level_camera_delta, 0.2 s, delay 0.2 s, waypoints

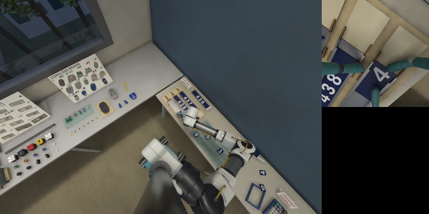R 209 1156 347, -4 98 18, -76 9 -64, 46, tips 0 -29 168, 26 15 168, -26 15 168. Base. Camera 1145, 0 93 36, 100 0 0

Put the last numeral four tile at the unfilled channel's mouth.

R493500508499500499499t500500500i500499500m500500500 B500500500
